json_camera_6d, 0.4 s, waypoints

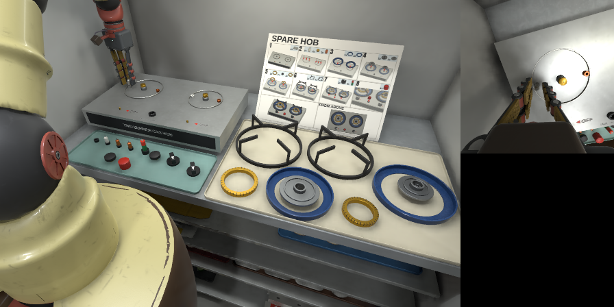R -386 -283 1037, 1 76 65, 86 33 -39, 24. Base. Camera 1381, -1 -75 -66
{"arm": {"position": [-0.386, -0.283, 1.037], "rotation": [0.513, -0.561, 0.650, 0.859, 0.328, -0.394], "gripper": 0.024}, "base": [0.000, 0.000, 0.000]}

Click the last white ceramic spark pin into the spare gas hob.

{"arm": {"position": [-0.389, -0.299, 0.997], "rotation": [0.505, -0.564, 0.653, 0.863, 0.322, -0.389], "gripper": 0.024}, "base": [0.000, 0.000, 0.000]}
